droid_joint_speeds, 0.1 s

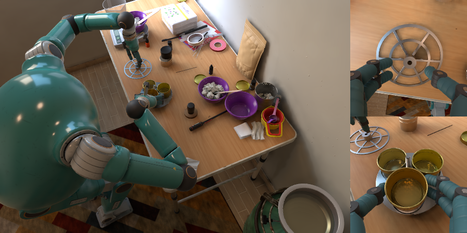R joints 74 41 -58 138 -162 79 -42, 424 55 53, 51 56 -65, 74 -67 0, 55, tips 0 -40 145, 12 31 147, -12 33 147. L joints 63 72 -18 120 -103 105 -38, 462 292 55, 0 0 -100, -1 -100 0, 50, tips 0 34 145, 12 -33 146, -12 -33 146. Torso joints 231. Base. Camera 163 -665 1030, 25 49 -84, 85 -52 -5

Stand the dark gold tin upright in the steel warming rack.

[-0.02, 0.03, -0.12, -0.07, -0.10, -0.12, 0.05, 0.68, 0.000, 0.000, 0.000, 0.000, 0.000, 0.000, 0.000, 0.000, 0.000, 0.00, 0.00, 0.01, 0.00, 0.01, 0.00, 0.00, 0.60, 0.000, 0.000, 0.000, 0.000, 0.000, 0.000, 0.000, 0.000, 0.000, -0.003, 0.000, 0.000, 0.00]
